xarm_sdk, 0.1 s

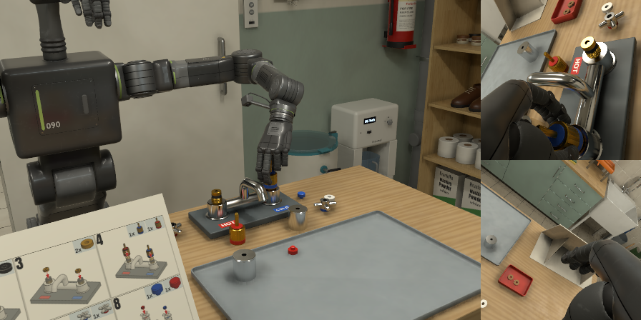R 435 39 1341, 0 0 -100, 100 0 0, 96, tips 15 -12 123, 21 106 124, 4 106 125, -13 107 122, -28 104 102. L 461 407 937, -1 0 -100, -66 75 1, 25, tips 17 -28 124, 24 -66 124, 6 -69 125, -10 -40 60, -21 -39 54. Camera 1453 -177 1402, -84 43 -34, 46 88 -4
right.set_servo_cartesian([434.8, 39.0, 1340.8, 179.8, 0.2, 90.0])
right.set_gripper_position(850)
right.move_thumb(14.9, -12.0, 123.1)
right.move_index(21.1, 105.6, 124.2)
right.move_middle(3.9, 106.2, 125.3)
right.move_ring(-12.5, 106.7, 121.6)
right.move_little(-28.2, 104.4, 102.2)
left.set_servo_cartesian([460.7, 406.6, 937.0, 179.7, -0.5, -138.7])
left.set_gripper_position(225)
left.move_thumb(16.9, -27.5, 123.7)
left.move_index(23.6, -66.4, 124.4)
left.move_middle(6.4, -69.4, 124.9)
left.move_ring(-9.8, -40.0, 59.7)
left.move_little(-21.0, -39.2, 54.3)

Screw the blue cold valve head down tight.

left.set_servo_cartesian([462.5, 406.7, 938.0, 179.9, 0.0, -164.7])
left.set_gripper_position(96)
left.move_thumb(16.8, -53.6, 113.8)
left.move_index(21.7, -54.7, 120.5)
left.move_middle(5.9, -54.6, 119.0)
left.move_ring(-9.8, -41.0, 56.7)
left.move_little(-21.0, -40.2, 52.3)
